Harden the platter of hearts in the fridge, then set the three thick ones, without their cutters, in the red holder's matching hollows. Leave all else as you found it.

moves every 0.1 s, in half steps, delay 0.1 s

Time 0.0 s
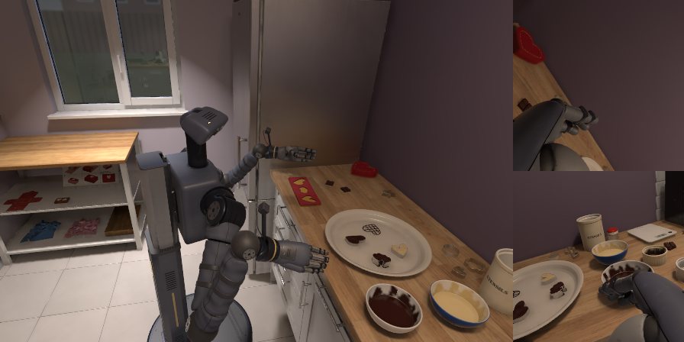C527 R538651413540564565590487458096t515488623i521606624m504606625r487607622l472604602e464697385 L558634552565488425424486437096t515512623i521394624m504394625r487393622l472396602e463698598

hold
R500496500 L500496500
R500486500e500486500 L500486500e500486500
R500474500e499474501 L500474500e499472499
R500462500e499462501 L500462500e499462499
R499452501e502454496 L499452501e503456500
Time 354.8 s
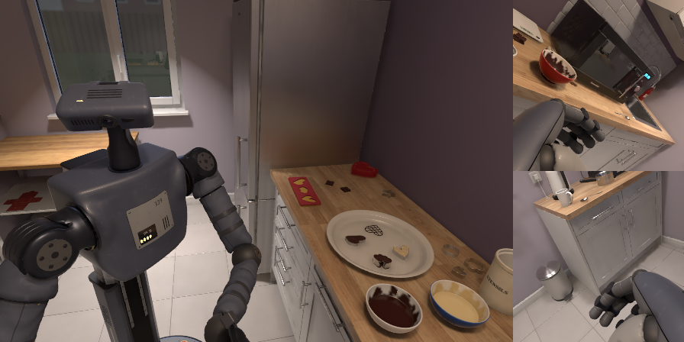C527 R459656259560564451432509428065t515488623i521568625m504567625r488550618l475551606e376668311 L518656307511514402401500489047t515484624i521422626m504422625r487422621l473420609e495670426

B545505587
B545505586
B545505584
B544505582
B543505579
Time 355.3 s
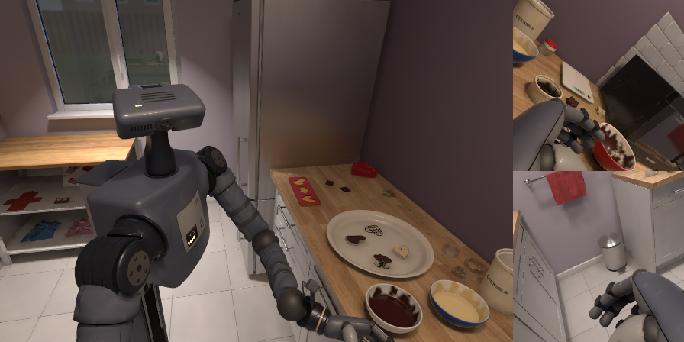C527 R530656275572564473458508409065t515488623i521568625m504567625r488550618l475551606e435668297 L571656338542514410410500457047t515484624i521422626m504422625r487422621l473420609e510670444

B542504575
B540504572
R497498500 L497498500 B537504570
B535504566
B533503559
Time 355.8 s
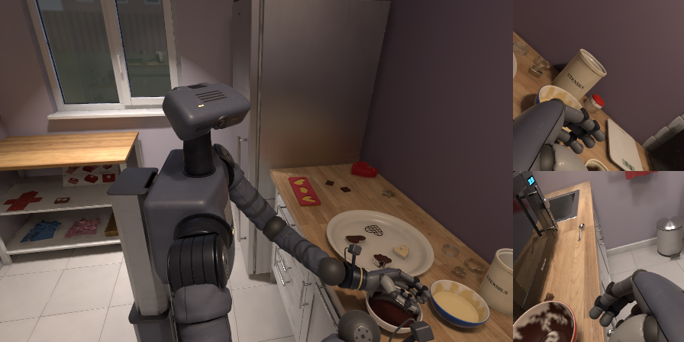C527 R586656306577564494486508401065t515488623i521568625m504567625r488550618l475551606e490668301 L607656379566514426425500433047t515484624i521422626m504422625r487422621l473420609e519670463

B530503554
L499500499 B527503550
B524503543
R496498498 B521502534
L497498497 B517502528
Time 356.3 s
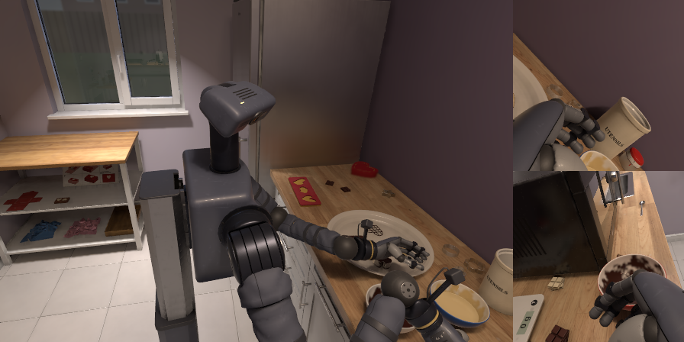C527 R619656338576564510506508401065t515488623i521568625m504567625r488550618l475551606e528668314 L625656413579514441440500420047t515484624i521422626m504422625r487422621l473420609e522670478

B514502523
B510502517
R497498497 L499500499 B506502510
hold
hold
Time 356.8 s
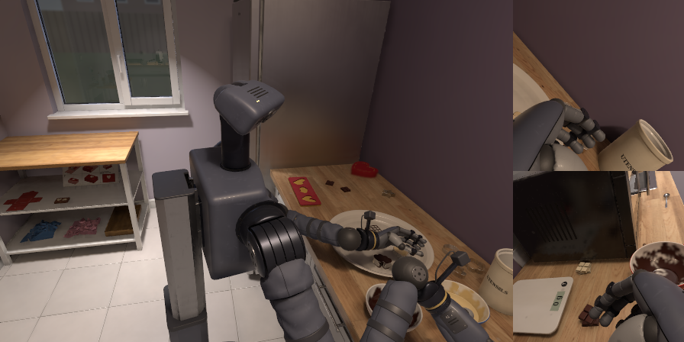C527 R629656350575564515513508401065t515488623i521568625m504567625r488550618l475551606e541668321 L630656425583514446446500416047t515484624i521422626m504422625r487422621l473420609e523670484

hold
hold
hold
hold
hold
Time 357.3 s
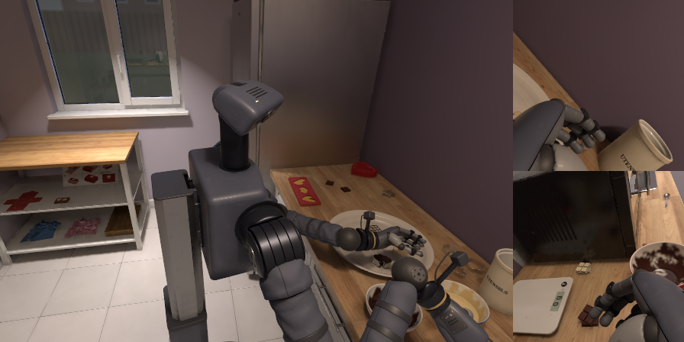C527 R629655349575564515513508401065t515488623i521568625m504567625r488550618l475551606e541668321 L630656425583514446446500416047t515484624i521422626m504422625r487422621l473420609e523670484

hold
B500500500
Lt500503501i500496501m500504499
Lt500511501i498488501m500517490r500510498l501504500
Lt500520501i496479500m501531471r501530481l504526492
Lt500524498i495477497m502527461r502536460l506539474
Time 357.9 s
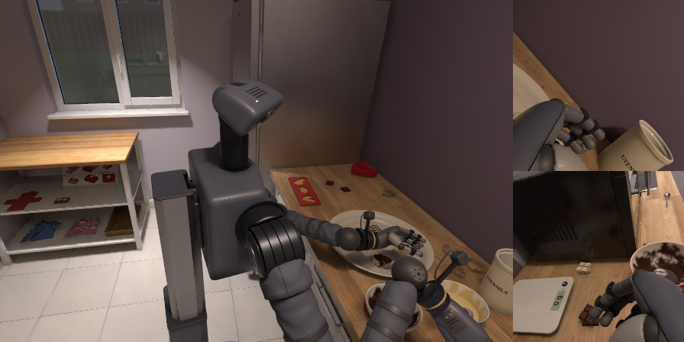C527 R629655350575564515513508401065t515488623i521568625m504567625r488550618l475551606e542668321 L630656425583514447446500416050t515488625i520418627m504428623r487424621l473421609e523670484

Lt500518497m502516462r503525450l505534456
Lm501505480r502509468l503516462
Lm500501490l500501478
Lm500500496r500500498l500499492
Lr500500496l500499496
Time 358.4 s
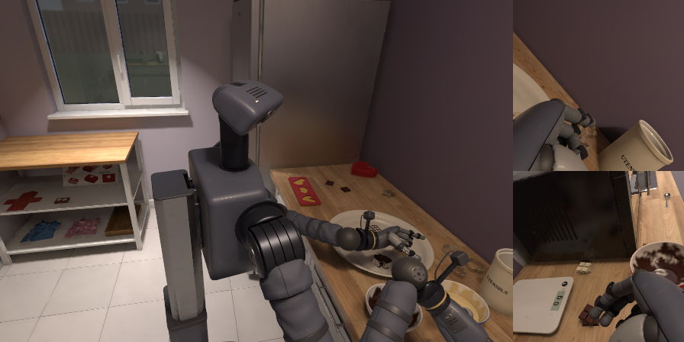C527 R629655350575564515513508401065t515488623i521568625m504567625r488550618l475551606e542668321 L630656425583514447446500416071t515512623i515396624m506456576r490460570l479461563e523670484

Ri499504502m500497498
Ri498516503m501485488r501494494l501497498 Lr500500498
Ri496529501m501477470r502485475l505489487 Lr500500499
Ri495531497m502481459r502488459l506486470
Ri496522496m501491467r501497460l503491463
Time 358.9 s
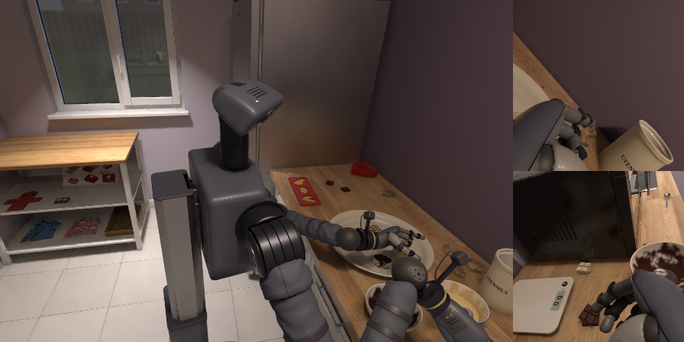C527 R629655349575564515513508401065t515488623i519584628m505552612r489542610l477546602e542668321 L630656425583514447446500416071t515512623i515396624m506456575r490460567l479461560e523670484

Rm501500481r500505475l500500469
Rm500500491r500504490l499504484
Rr500501496l499502494
Rr500500498l500500498
Rr500500498
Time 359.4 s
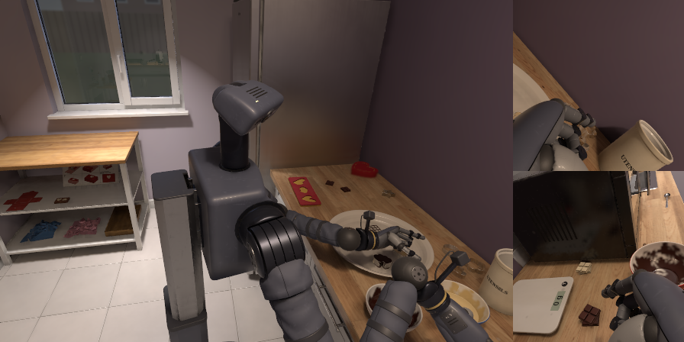C527 R629655349575564515513508401071t515488623i515604624m506544575r490540568l479540561e542668321 L630656425583514447446500416071t515512623i515396624m506456575r490460566l479461560e523670484

R501500501t500509501i500496501
R505500509500494500500t500517501i500488501 L499500499504504502500
R512498521497488500500i500488501 L497500497510508504500
R522496537496480501500t500511500i500492499 L497500497515514507500
R529496550496472501500t500502500i500496499 L496500496520520509500
R536496560493466501500t500517499i500488500m500500498r500500499l500500499 L494500494525524509500
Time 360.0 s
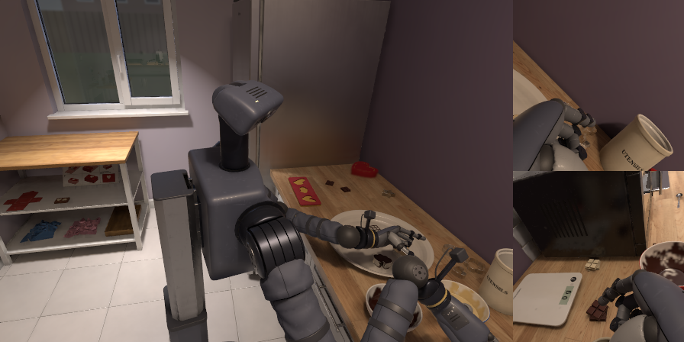C527 R632655354574564520521507402047t515505624i515591626m506543575r490540566l479539560e543667322 L629656424580520443441504419071t515512623i515396624m506456575r490460566l479461560e524669487

R538496563493464501500t500502500i500497500m500500499r499500500e528486503 L495502491527524510500e523464547
R535496563493464501500t500511500i500489500r500500499e528484503 L494502494527524510500
R533498563493464501500t500494501i499503500m500500501r500500501e525486506 L493502496528526512500
R527498563493462501500t500495500e524488508 L490502498528526512500
R521496566494462500500e523490506 L487502501527526510500
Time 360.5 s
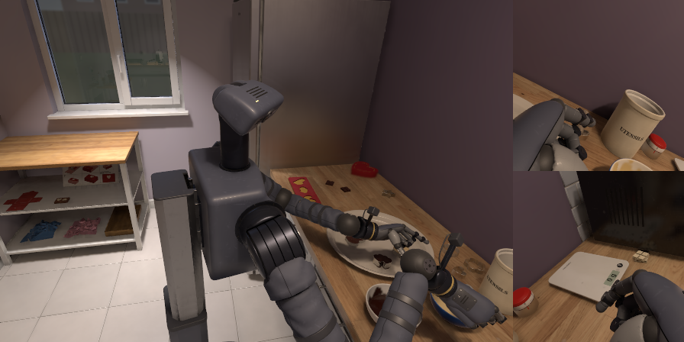C527 R641655371563568538551501414033t515514624i515580626m506543574r490540565l479539559e551664324 L627657422563542435424515436071t515512623i515396624m506456575r490460566l479461560e529659499

R514498564494464500500i500502500e520490506 L484506504527524510500
R510500562493464501500 L483506505528524512500
R507500562493464501500 L483506508528526512500
R506500561493462501500 L483506511528526512500
R500500561494462503500 L481506515525526512500
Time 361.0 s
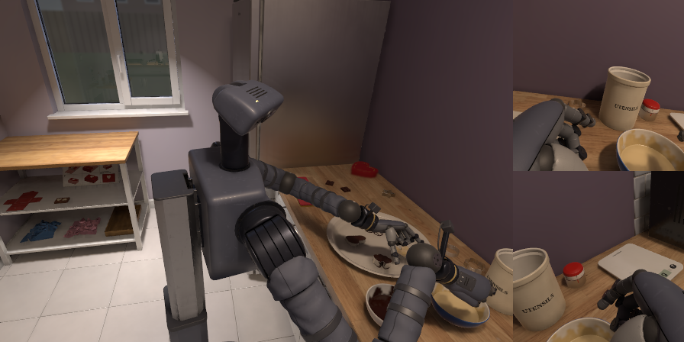C527 R644655389547571552577497436042t515508624i515586626m506543574r490540566l479539559e557661326 L622660423543564436410520460071t515512623i515396624m506456575r490460566l479461560e534646510

R499500559494464503500 L478506518525524512500
R497502558494464500500 L477506519528524512500
R495502555494464500500 L477506522528526512500
R492502552493464501500 L477506528528526512500e504432530
R492504552493464501500 L474504531528524512500
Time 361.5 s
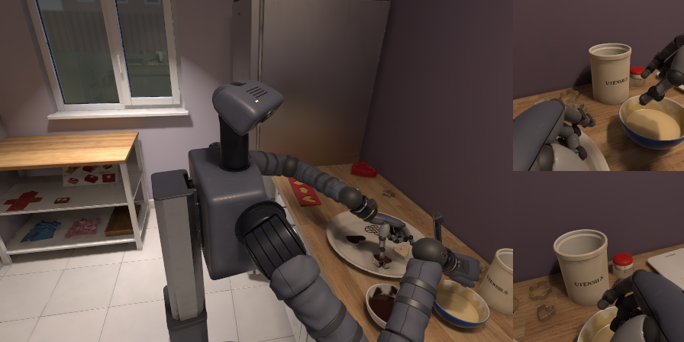C527 R643655405526575560594495465042t515508624i515586626m506543574r490540566l479539559e562659329 L616662428521582447402517487071t515512623i515396624m506456575r490460566l479461560e536631518

R490504551493464501500e521482508 L474502533527524510500
R488504548493462501500 L475504535527526510500
R486504544493462501500 L475502538528526512500
R485504542494464503500 L475502541528526512500
R484504541494464503500 L475498543528524512500
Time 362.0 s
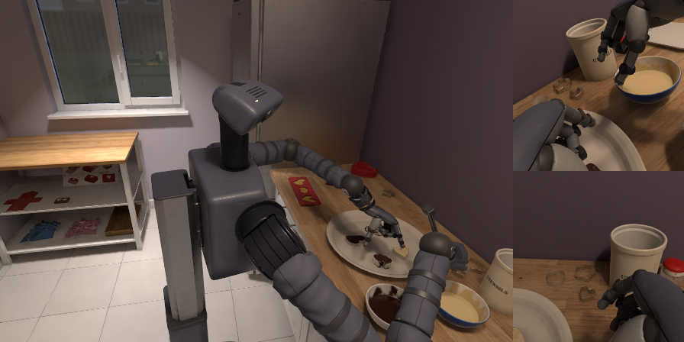C527 R639657418504580560600495500042t515508624i515586626m506543574r490540566l479539559e567654331 L608664438502594467401507513071t515512623i515396624m506456575r490460566l479461560e536616523

R481504538493464501500 L475498549528524512500
R480504534493464501500 L475496552528526512500
R478506532493464501500 L475496552525526512500
R480506531494466500500 L476494548524524510500
R481504526496470501500 L478496543524520510500e494470506
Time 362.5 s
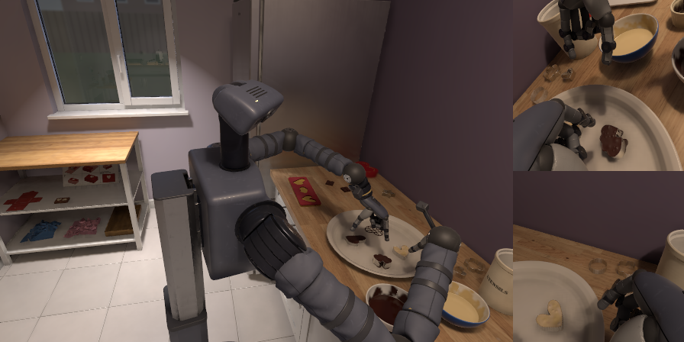C527 R634658428484583553594498533042t515508624i515586626m506543574r490540566l479539559e572651336 L601664452487599493407491535071t515512623i515396624m506456575r490460566l479461560e534607527

R485504520496478501500 L484498535518516507500
R490502513497484500500 L490498524513512505500
R494502506499492501500 L494498511
hold
hold
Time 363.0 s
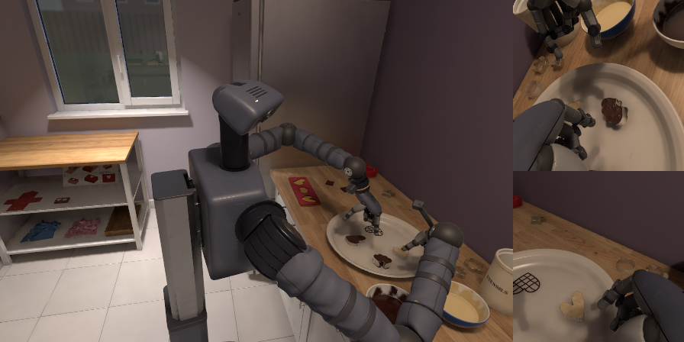C527 R630659432474585546587500550042t515508624i515586626m506543574r490540566l479539559e575650340 L597663461482598509413480544071t515512623i515396624m506456575r490460566l479461560e532602528

R500498500
hold
hold
hold
L499500499
hold
hold
L500500500
hold
hold
hold
hold
hold
L500500500
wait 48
R494512506t500501500i500499500 L499502499
R486524514t500505500i500497500r500500499 L496504498
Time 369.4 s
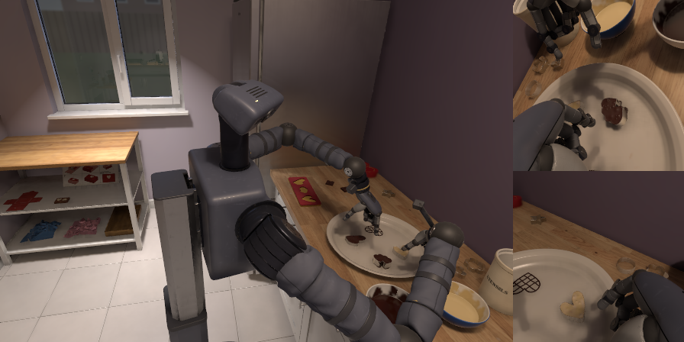C527 R630659432473585546587500550042t515508624i515586626m506543574r490540566l479539559e575650340 L597663460482598509413480544071t515512623i515396624m506456575r490460566l479461560e532602528

R477542525500502500500t500501500i500499500 L494506500501502501500
R471554531500504500500 L493508501
R464568537500504500500 L493510501500502500500
R461574540500504500500 L492510500
R461572537500504500500r500500501 L492510500500504500500
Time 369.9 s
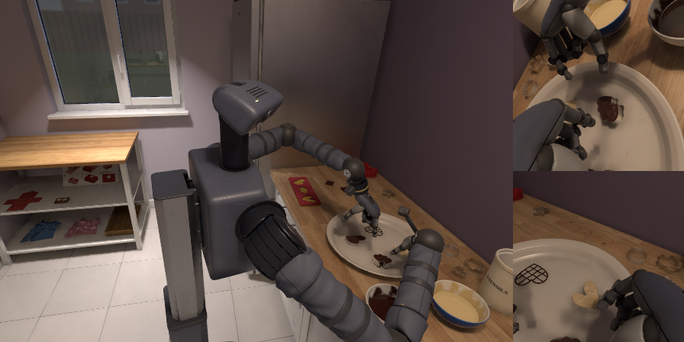C527 R624671439474585547588500548039t515509624i515584626m506543574r490540566l479539559e571656342 L596665460482598510413479545071t515512623i515396624m506456575r490460566l479461560e532603528

R470564529 L492510500
R481552518 L493510498500502500500
R491542508 L493508498
R498532504 L493506498500502500500
R499526501 L496504498
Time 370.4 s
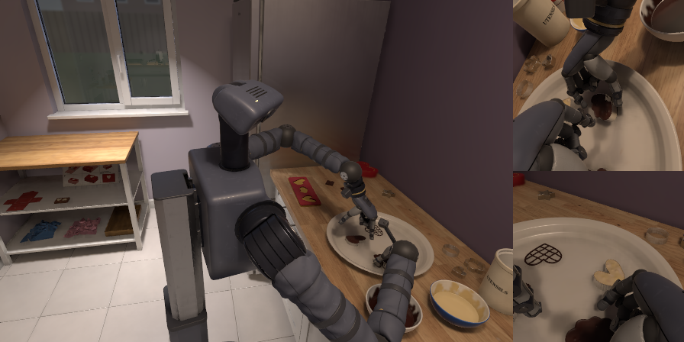C527 R617687446475585547589500546040t515509624i515584626m506543574r490540566l479539559e565664345 L594667460482598510414479547071t515512623i515396624m506456575r490460566l479461560e531604529

R500516500
R500504500
hold
hold
hold
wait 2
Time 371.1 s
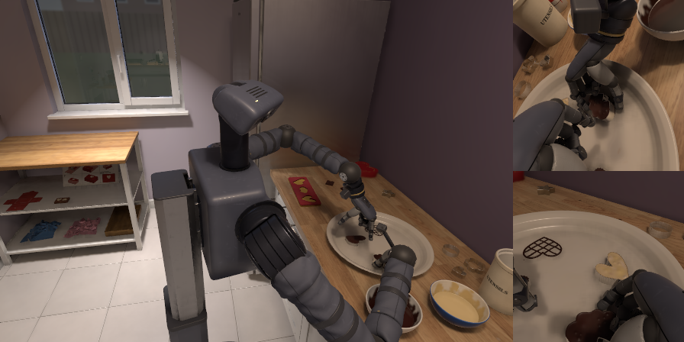C527 R617690446475585547589500546040t515509624i515584626m506543574r490540566l479539559e564665345 L593668460482598510415479548071t515512623i515396624m506456575r490460566l479461560e531605529

hold
hold
Rt500505500i500496500
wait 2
Rt500504500i500495500
Ri500495500
Rt500503500i500494500
Rt500504500i500494499
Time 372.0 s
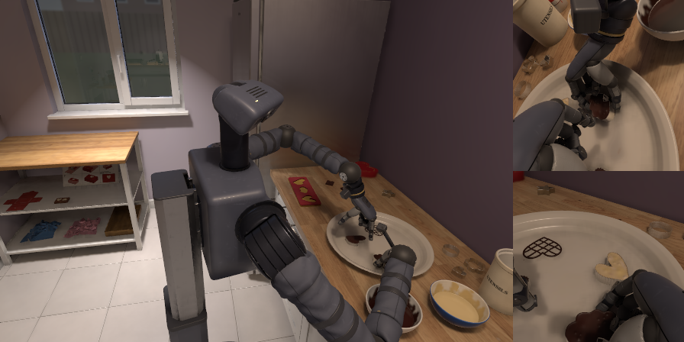C527 R617690446475585547589500546030t515515624i515578626m506543574r490540566l479539559e564665345 L593668460482598510415479548071t515512623i515396624m506456575r490460566l479461560e531605529

Rt500504500i500494499
Rt500504500i500494499
Rt502522496i503478495m500500498r500501498l500500499
Rt503538488i505463487m500500497r500500497l501500497
Rt504544483i507458482m500500497
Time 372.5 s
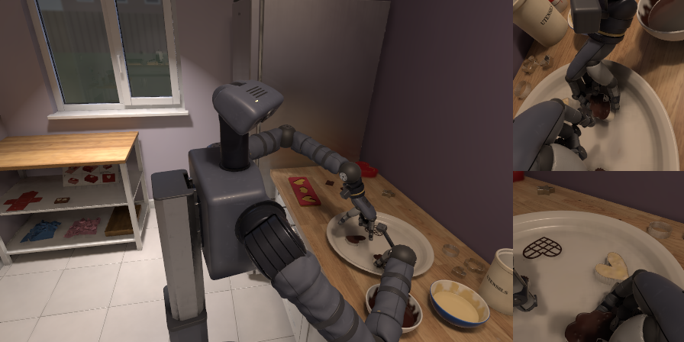C527 R617690446475585547589500546026t515517624i515574625m506543574r490540566l479539559e564665345 L593668460482598510415479548071t515512623i515396624m506456575r490460566l479461560e531605529

Rm500500497r500500497
R501500499t507543483i500457480m500500497r500500497l501500498
Rt508543483m500500497r500500497l500500498
Rm500500497r500500497l500500498
Rm500500497r500500497l500500498
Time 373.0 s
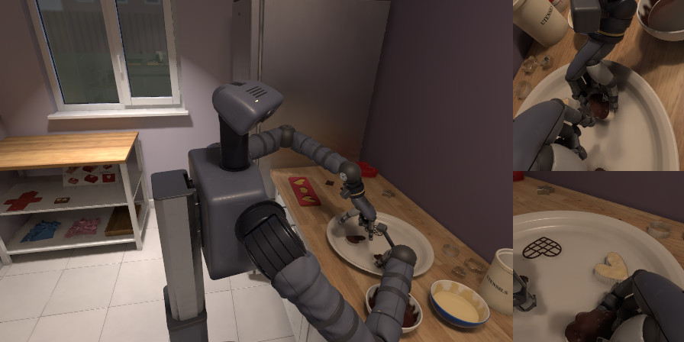C527 R617690446475585547589500546024t515520624i515574625m506543569r490540561l479539555e564665345 L593668460482598510415479548071t515512623i515396624m506456575r490460566l479461560e531605529

L501502499
Rm501500497r500501498l500501498 L509508495
L521518488
L536528480
Rm500501499r499501499l500501499 L544536474
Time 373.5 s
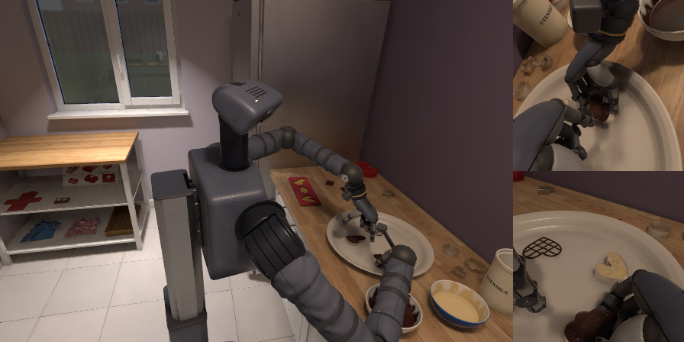C527 R617690446475585547589500546024t516520624i515574625m507543564r491540558l479540552e564665345 L595670459482598510415479548071t515512623i515396624m506456575r490460566l479461560e533606527

L542540474
L532540481
Rm500501499r500501499l500501499 L519536488e515516478
L509528495
L503520500
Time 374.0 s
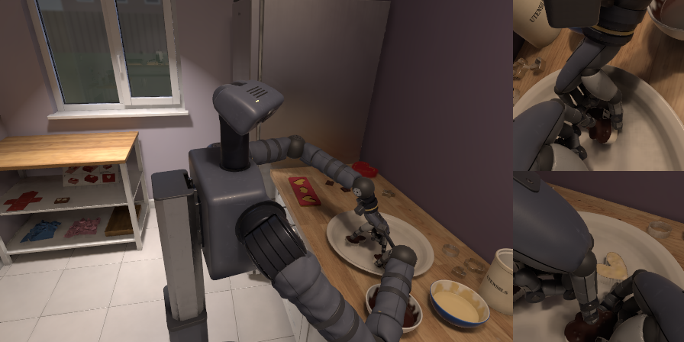C527 R617690446475585547589500546024t516520624i515574625m507545563r490541557l478541551e564665345 L605680453481598510415479548071t515512623i515396624m506456575r490460566l479461560e540612519

R499498499 L501514501
R500494500 L500510500
R500490500 L501508499
R499486501 L501508499i500498499
R499482501 L500510500
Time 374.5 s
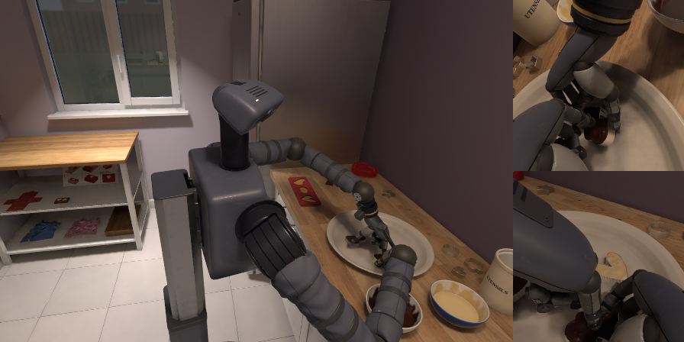C527 R617690446475585547589501546024t516520624i515574625m507545563r490542556l478542551e564665345 L606683453482598510415480548071t515512623i515396624m506456575r490460566l479461560e540614518

R501478501 Li500496498
R501484499 L499508501
R500490500 Li500495498
R500492500 Li500495498
R501490499 Li500494498
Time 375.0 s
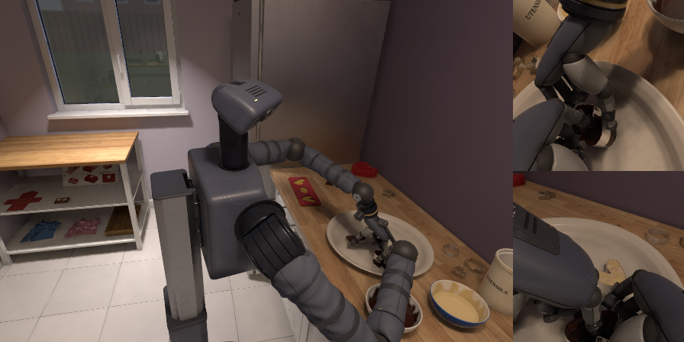C527 R617686446475585547589500546024t516520624i515574625m507545563r490542556l478542551e565663345 L606684453483598509414481548071t515512623i515397625m506456575r490460566l479461560e540614518

R500490500
Li500494498
L500506500i501497499
R503500500
Li501501500
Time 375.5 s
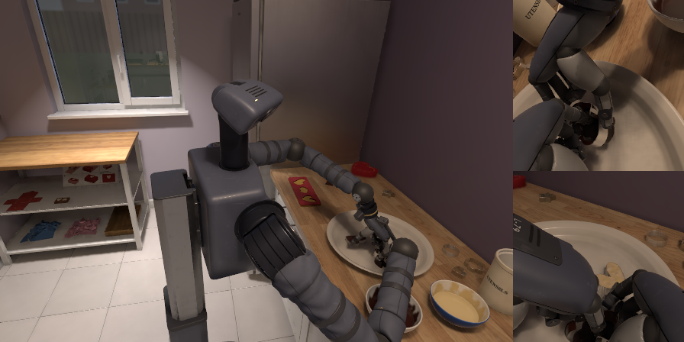C527 R617684446475585547589500546024t516520624i515574625m507545563r490542556l478542551e566663345 L606684453483598509414481548074t515512623i515391622m506456575r490460566l479461560e540614518

Li501502501
Li501503501
Li501504502
L499502501t500489502i500509503
L499488501t500482502i500517504
L496470501i500514503
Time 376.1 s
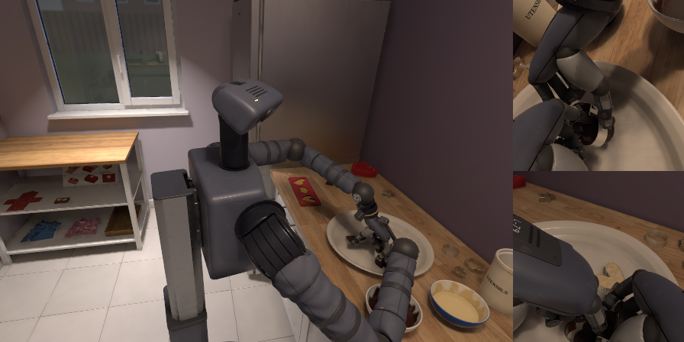C527 R617684446475585547589500546024t516520624i515574625m507545563r490542556l478542551e566663345 L606684453483598509414481548072t515510623i515391622m506456575r490460566l479461560e540614518

L494450503t500488500i500514501
R497496497 L489442505500498500500t500489500i500511500
R496486487 L473448515499492499500t500494500i500510500e482464528
R496476473e503488472 L464460520497484500500i500499500
R494462450 L477478514494474500500t501483498i501512500m500500498r500499498l500500498
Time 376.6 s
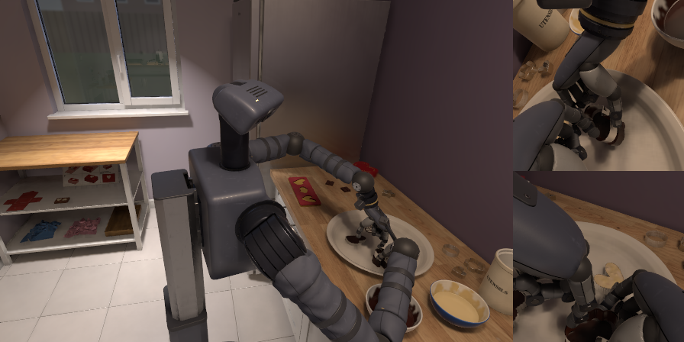C527 R617683445475585547589500546024t516520624i515574625m507545563r490542556l478542551e566663344 L603673454483598509413480546038t515489625i515415626m506456575r490460566l479461560e538608521

R490454429 L497494503492466497500t500498500i500503500m500500499r500499500l500501500
R488462409 L507504496492464497500
R485470398500500500500 L509504495493464496500i499500499m500500501r500500501l500500501
R484474394 L509502495493462496500t500503500
R484474396 L509502497493462496500
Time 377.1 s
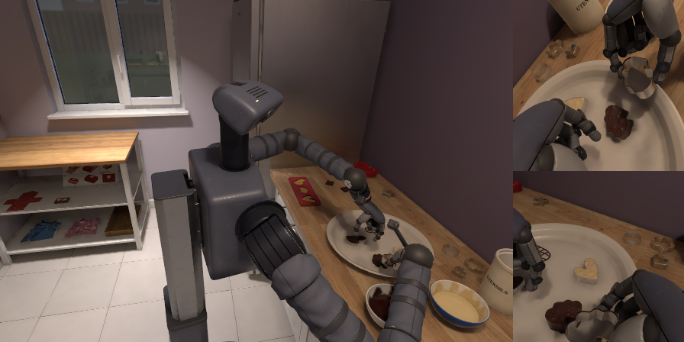C527 R614673425476585547589500546024t516520624i515574625m507545563r490542556l478542551e562656326 L601670455484599498403485520033t515485625i515419626m506456574r490459566l479461560e536607525

R486476405 L509502497493462496500
R489478416 L507502496493462496500
R491484436 L507502496494464494500e507506490
R494490459 L507504496493464493500e507506490
R496496482 L507504496493462493500e507506490
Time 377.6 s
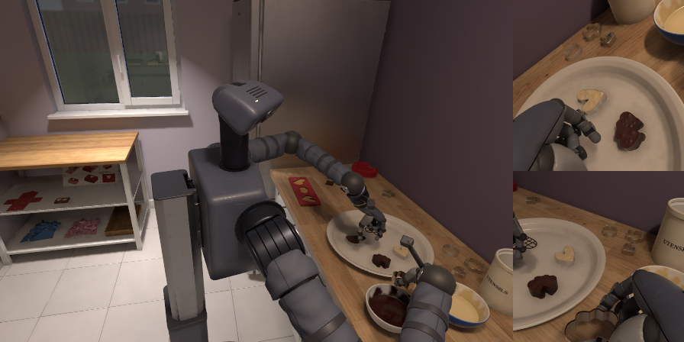C527 R611667400476585547589500546024t516520624i515574625m507545563r490542556l478542551e551642304 L604671454493599486402490483033t515486625i515421625m506456574r490459566l478461560e537609522

L506504497494462494500
L506502497496462493500
L507502496496464493500
L507502496496464493500
L506502494496462493500
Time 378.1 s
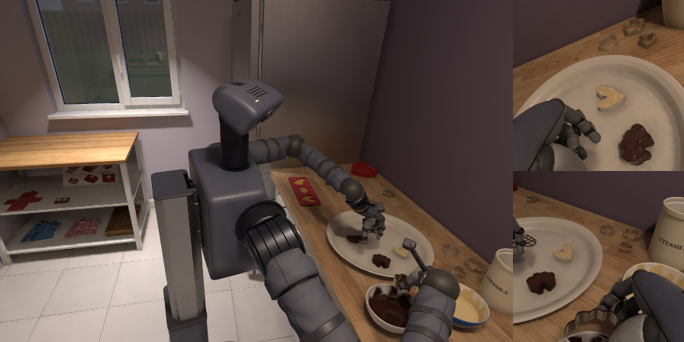C527 R610667399476585547589500546024t516520624i515574625m507545563r490542556l478542551e550641303 L606672453505598480413494451033t515486625i515421625m506456574r490459566l478461560e540612518

L506502494497462491500e516510473
L506504494497462491500e519504468
Rt504542483r500501499 L506504494497462491500e516508471
L507502493497464491500
L506502494499466493500
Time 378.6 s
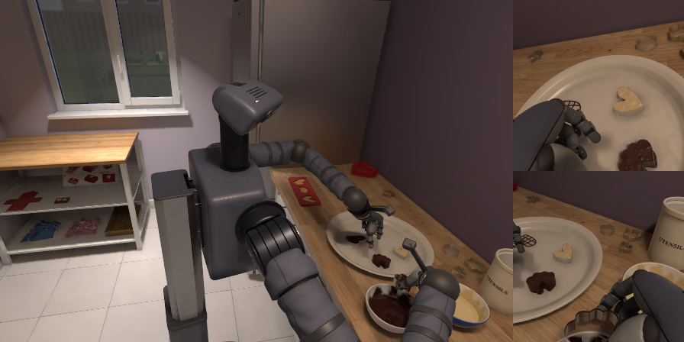C527 R610667399476585547589500546024t516520624i515574625m507545563r490542556l478542551e551641303 L609672451518597481433498426033t515486625i515421625m506456574r490459566l478461560e544614512

L506502494499470493500
L504502496499476496500
L503502497500484497500
hold
hold
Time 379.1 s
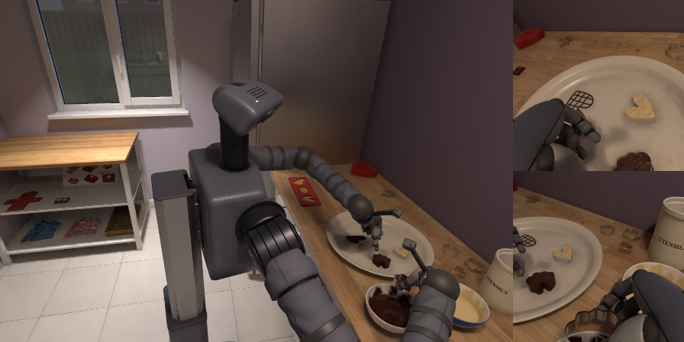C527 R610667399476585547589500546024t516520624i515574625m507545563r490543556l478542550e551641303 L610673450527595486453500412033t515486625i515421625m506456574r490459566l478461560e547618505

L500500500500500500500
L507510496499498499500
L514524489500494500500
L523542484500492500500
L529552481500490500500e511524456
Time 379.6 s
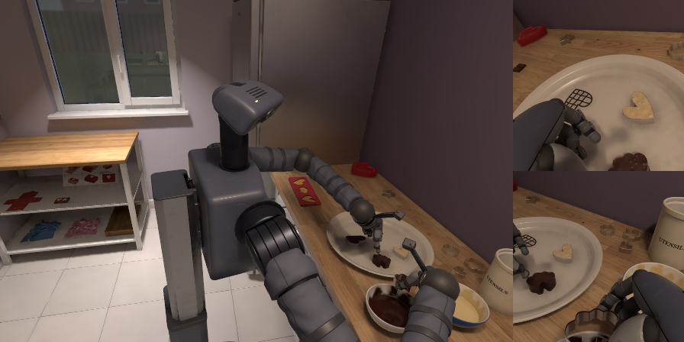C527 R610667399476585547589500546024t516520624i515574625m507545563r490543556l478542550e551641303 L612675449528595486455500411033t515486625i515421625m506456574r490459566l478461560e548619502

L520552486e506522466
L510544493e502520479
L503534500
L500526500
L500514500
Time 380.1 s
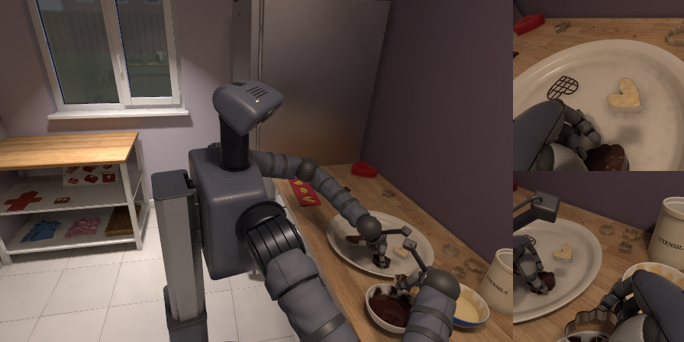C527 R610667399476585547589500546024t516520624i515574625m507545563r490543556l478542550e551641303 L617687446528595488459500409033t515486625i515421625m506456574r490459566l478461560e549625495

L500504500500498500500
L500500500
hold
Lt500495500i500504501
Li500505501
